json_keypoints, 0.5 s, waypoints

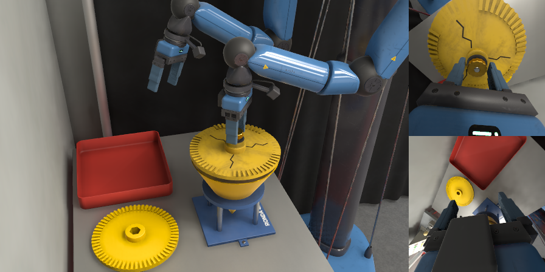R 395 -380 359, 29 -15 -95, -95 -20 -25, 94. L 394 -122 299, 0 0 -100, 95 30 0, 51. Base. Camera 1176 433 941, -63 -53 -56, -65 76 0
{"right": {"points": [361.0, -362.2, 473.0, 449.2, -368.5, 373.8, 341.3, -391.8, 345.0]}, "left": {"points": [393.5, -122.2, 419.1, 427.3, -111.5, 299.2, 359.9, -132.5, 299.1]}, "base": [0.0, 0.0, 0.000]}

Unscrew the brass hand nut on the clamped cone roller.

{"right": {"points": [361.1, -361.4, 472.9, 449.3, -367.7, 373.7, 341.5, -391.1, 344.9]}, "left": {"points": [393.6, -122.2, 418.8, 418.2, -147.3, 298.7, 369.0, -96.7, 298.8]}, "base": [0.0, 0.0, 0.001]}
